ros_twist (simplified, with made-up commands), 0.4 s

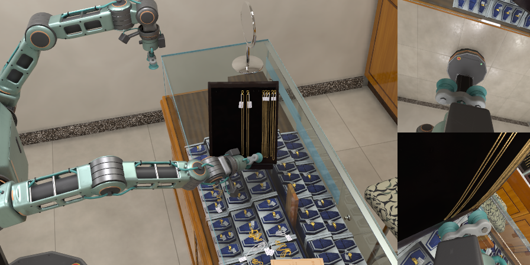R 883 -140 65, 84 40 -35, 51 -38 78, 40. L 615 156 303, 0 0 -100, 0 -100 0, 40. Camera 478 -1403 1350, 13 74 -66, 98 -21 -4

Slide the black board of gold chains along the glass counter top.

right_twist: {linear: {x: -0.013, y: 0.161, z: -0.002}, angular: {x: 0.00, y: 0.00, z: 0.00}}
right_gripper: {position: 0.040}
left_twist: {linear: {x: 0.000, y: -0.001, z: 0.000}, angular: {x: 0.00, y: 0.00, z: 0.00}}
left_gripper: {position: 0.040}
